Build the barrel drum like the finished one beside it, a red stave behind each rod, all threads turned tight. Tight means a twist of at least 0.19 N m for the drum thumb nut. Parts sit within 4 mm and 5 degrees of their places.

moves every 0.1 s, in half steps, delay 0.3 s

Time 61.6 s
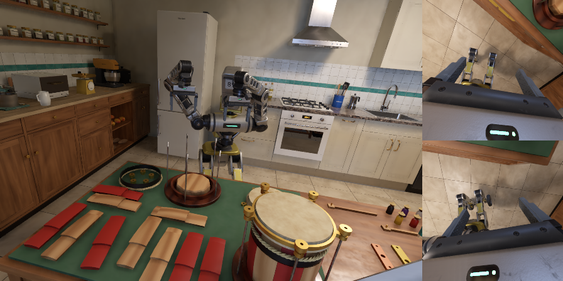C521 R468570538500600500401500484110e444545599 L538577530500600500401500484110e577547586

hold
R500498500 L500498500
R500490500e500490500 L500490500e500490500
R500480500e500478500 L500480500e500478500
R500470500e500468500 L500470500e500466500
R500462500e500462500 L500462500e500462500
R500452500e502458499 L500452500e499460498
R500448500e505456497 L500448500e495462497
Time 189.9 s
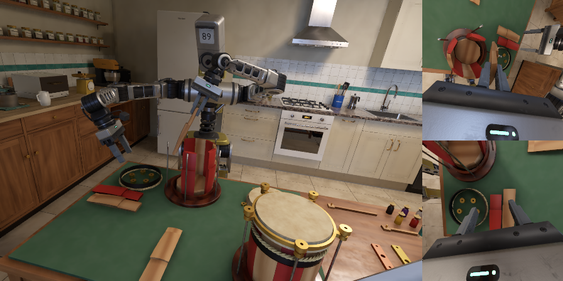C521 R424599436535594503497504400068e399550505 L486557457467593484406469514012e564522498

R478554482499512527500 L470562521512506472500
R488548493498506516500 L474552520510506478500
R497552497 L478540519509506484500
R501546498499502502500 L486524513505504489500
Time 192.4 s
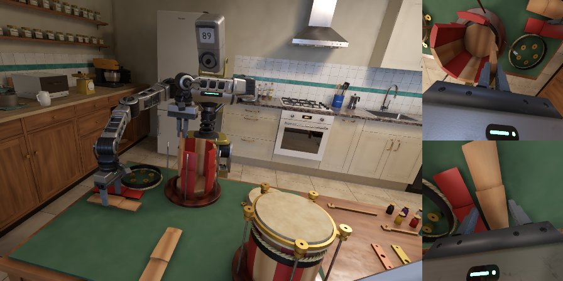C521 R416635430500600500479500402067e410561499 L476579464500600500402500520012e539529499

R495480480
R496488476
hold
hold
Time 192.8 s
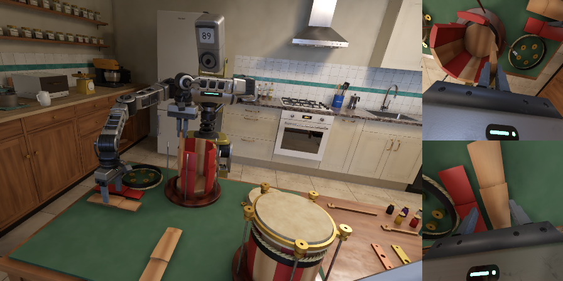C521 R415632429500600500479500402068e410560499 L476579464500600500402500520012e539529499

hold
hold
R501516498 L493506511500514500500
R501530498 L486512523500528500500e496502501
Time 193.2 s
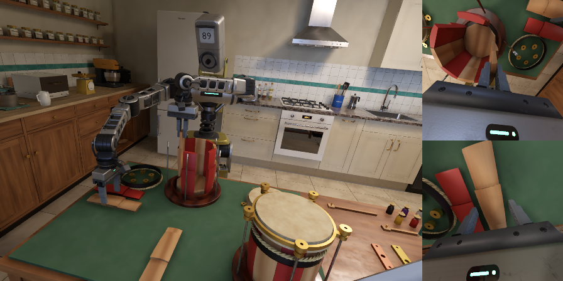C521 R415631428500600500479500402068e412560498 L476579464500600500402500520012e539529499

R500536500e514512495 L482516528500534500500e496500501
R500530500 L487516525500532500500
R500518500 L495518519500524500500
L501520513502518501500
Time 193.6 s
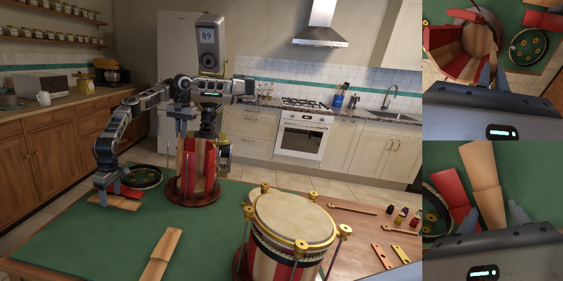C521 R415636428500600500479500402068e414563497 L473581467500600500406500535012e538530499

L503520505
L504522501500504500500
L504524501500502500500
L504526501500502500500
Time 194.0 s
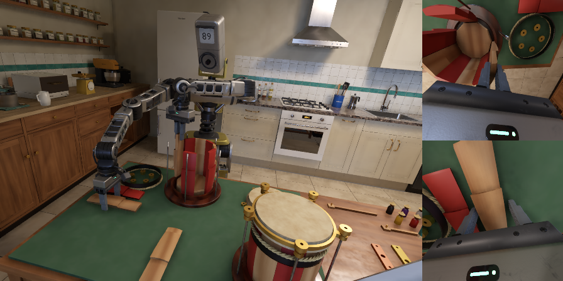C521 R415639428500600500479500402068e416563497 L473585470500600500412500548012e539532498

L502526501500502500500
L499524502500502500500
L499514502
hold
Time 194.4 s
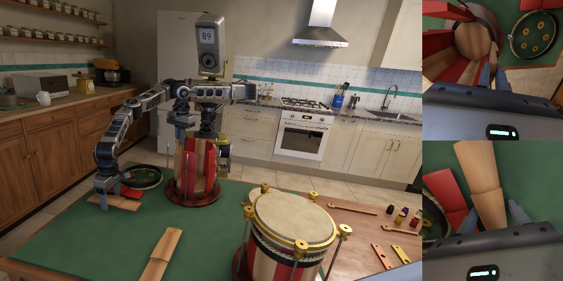C521 R415639428500600500479500402068e416563497 L473591470500600500413500550012e541534497

hold
R500500500500500500460 L500502500500502500511
R500500500500500500460
R500500500500500500460 L500500500500500500500
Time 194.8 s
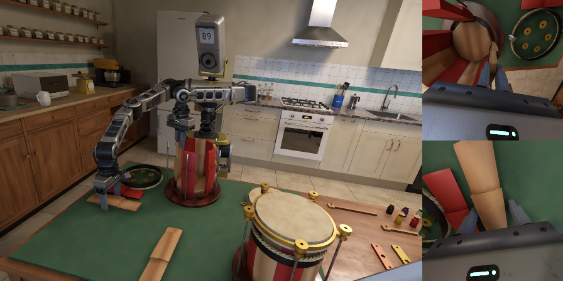C521 R415639428500600500479500402068e416563497 L473593471500600500413500550012e540535497

R500500500500500500490
R500486500500500500490 L500488500
R500460500500500500490 L500468500
R502436501 L500450500
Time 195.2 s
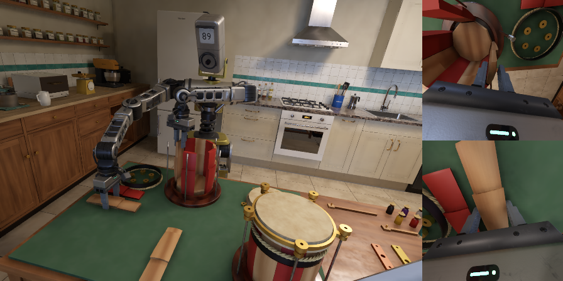C521 R415639428500600500479500402055e416563497 L473593471500600500414500550023e540535497

R505424505499500496500 L500442500e498468508
R515416514500500492500 L502442499503496505500e509468506
R527404524501500490500 L507442498506492516500
R539396531502502486500 L511448497509490521500
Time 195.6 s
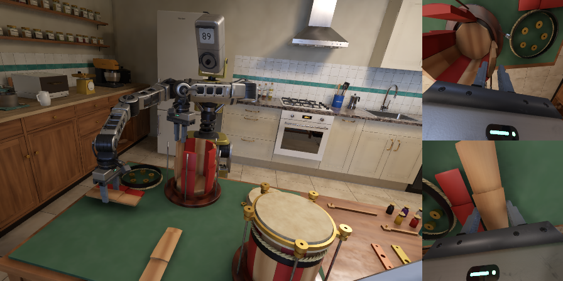C521 R416627428501600500479500402055e410558499 L473584471500600500414500550023e540531498

R550392536502502484500e462454525 L511460497507492519500
R558396540503502482500 L512470495507492514503
R565402544503502482500 L514470495508492515500
R572406546501502480500 L521464491511490520503
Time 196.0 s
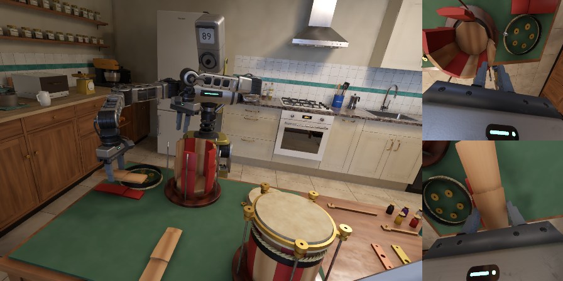C521 R423606434510599500478503402055e401548504 L475573470487599504412487545023e547527497

R580412548502502478500 L530456487514488525500
R584418551500502475500 L540448484517484529506
R589424553501502473500e485484519 L548442482520482532500
R596430553500502471500e488486515 L555440480522484535505
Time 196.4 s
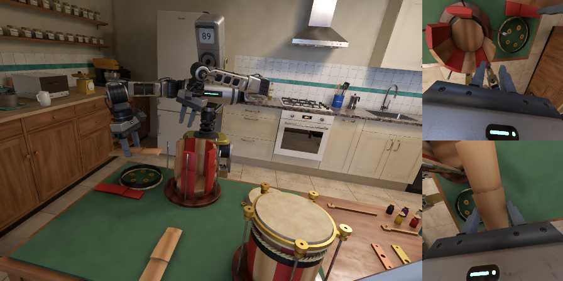C521 R438586445524597501478506403055e395543509 L480565468473596510411471537029e557528496

R601436554500502471500e491492512 L560440477522484535500
R603444555499502467500e491496512 L558442476522484533500
R604452553498502462500 L551446481523486529500
R596464544498500462500 L542452484520490524500e533508507
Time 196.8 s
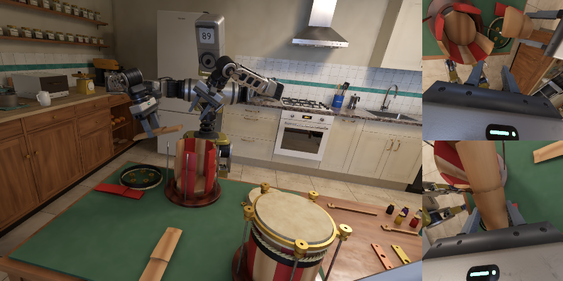C521 R457571456542591500478510403055e392540512 L491552464448584518419445520040e572531497

R582476534499500465500 L533460486517492521500e524502504
R556486521499502473500 L521474491511494513500
R527496509500502485500 L509490496505498505500
R506498502
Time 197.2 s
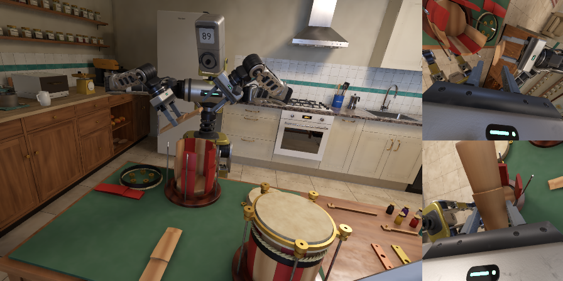C521 R477563467564577499480515403055e391541514 L500542461431569524430429504040e580533498

hold
hold
hold
B500500501
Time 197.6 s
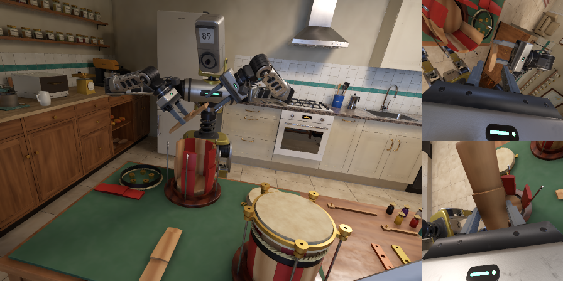C521 R480563468568573498480516403055e390543515 L502540460429566525432427502040e581533499

B500500506
B500500516
B500500528
B500500539
R502500501 B500500549
